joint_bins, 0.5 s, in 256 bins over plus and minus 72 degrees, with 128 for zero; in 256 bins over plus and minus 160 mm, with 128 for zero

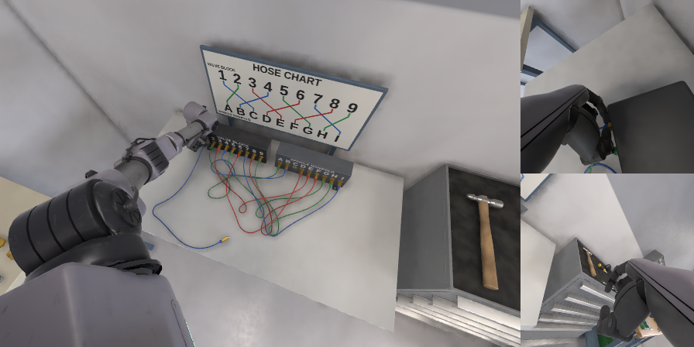R joints -25 15 140 0 -50 0, 405 -312 296, 48 -16 -87, 87 20 44, 12, tips 16 27 109, 23 66 110, 5 44 74, -11 40 66, -27 37 59. L joints 4 47 50 44 -77 119, 270 697 43, 32 -29 -90, 79 -45 42, 0, tips 14 -36 108, 21 -54 110, 5 -45 63, -12 -43 56, -28 -40 51. Torso joints 601. Base. Head 59 62. Camera 192 55 895, 24 40 -88, 86 -51 0

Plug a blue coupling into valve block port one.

128 128 128 128 128 128 33 128 128 128 128 128 128 128 128 128 128 128 128 128 128 128 131 127 125 126 128 126 0 128 128 128 128 128 128 128 128 128 128 128 128 128 128 128 128 128 128 128 128 128
